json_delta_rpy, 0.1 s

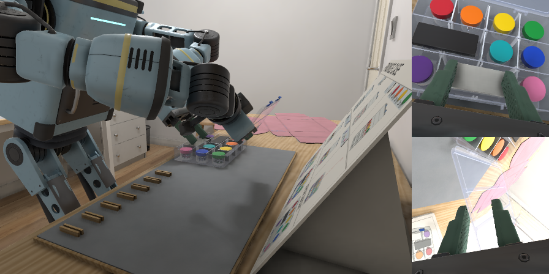R 593 -159 113, 14 86 -50, -68 45 58, 28. L 445 -43 53, 71 -11 -69, -15 -99 0, 56. Base. Camera 698 -790 265, -28 92 -26, 96 29 0

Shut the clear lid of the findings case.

{"right": {"position": {"x": -3.9, "y": -0.7, "z": 1.3}, "rotation": {"roll": -0.4, "pitch": -3.3, "yaw": 1.9}}, "left": {"position": {"x": 0.0, "y": -0.3, "z": 0.9}}}
